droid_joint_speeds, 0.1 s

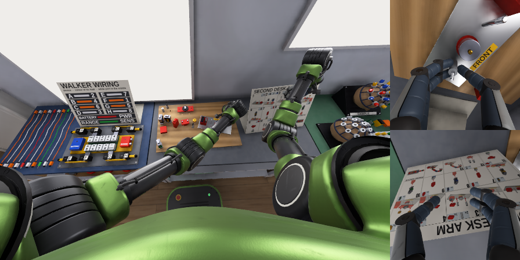R joints 33 44 83 -31 -102 -135, 571 -602 974, 1 6 -100, 2 100 6, 57, tips 0 -38 145, 12 36 146, -12 36 146. L joints -49 43 48 -34 -74 -115, 554 -244 775, -4 -1 -100, 98 20 -4, 7, tips 0 12 144, 12 -11 146, -12 -12 146. Torso joints 534. Base. Camera 100 -9 1522, 49 -4 -87, -8 -100 0

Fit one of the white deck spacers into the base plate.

[-0.09, -0.02, 0.18, 0.01, -0.09, 0.28, 0.55, 0.000, 0.000, 0.000, 0.000, 0.000, 0.000, 0.000, 0.000, 0.000, -0.01, 0.00, 0.15, 0.02, -0.12, -0.08, 0.89, 0.000, 0.017, 0.000, 0.000, -0.018, 0.000, 0.000, -0.018, 0.000, 0.000, 0.000, 0.000, 0.00]
